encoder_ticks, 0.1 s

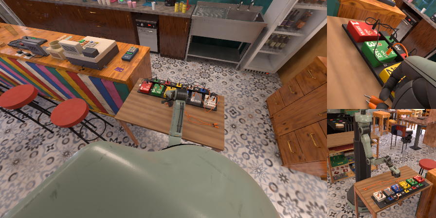R joints -29 15 110 14 -90 -15, 524 326 67, -4 2 -100, 65 76 -1, 0, tips 22 42 128, 25 67 130, 8 54 76, -13 51 67. Torso joints 625. Base. Head 38 57. Camera 86 43 772, 44 34 -84, 61 -79 0
1717,2217,3294,2204,1019,1877,0,22,42,128,25,67,130,8,54,76,-13,51,67,625,0,0,2048,2475,2692

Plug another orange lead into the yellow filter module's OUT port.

1667,2260,3281,2096,1023,1769,0,23,48,125,26,61,127,8,53,76,-13,51,67,625,0,0,2048,2473,2692
